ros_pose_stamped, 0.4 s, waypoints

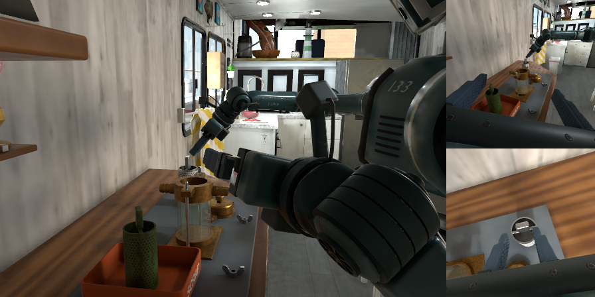R 604 -314 1100, 64 5 -77, 8 -100 0, 40. L 323 258 1208, 52 -85 -7, -83 -49 -26, 110. Base. Camera 258 666 1316, 25 -95 -20, -97 -25 0
right_pose: {position: {x: 0.6037, y: -0.3143, z: 1.1003}, orientation: {x: -0.940, y: -0.037, z: -0.339, w: 0.011}}
right_gripper: {position: 0.0397}
left_pose: {position: {x: 0.3230, y: 0.2577, z: 1.2080}, orientation: {x: 0.586, y: -0.438, z: 0.635, w: 0.250}}
left_gripper: {position: 0.1100}
base: {forward: 0.0000, left: 0.0000, turn_left: 0.000}

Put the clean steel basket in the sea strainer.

right_pose: {position: {x: 0.6312, y: -0.3151, z: 1.0691}, orientation: {x: -0.940, y: -0.046, z: -0.338, w: 0.014}}
right_gripper: {position: 0.0357}
left_pose: {position: {x: 0.3232, y: 0.2576, z: 1.2080}, orientation: {x: 0.586, y: -0.438, z: 0.635, w: 0.250}}
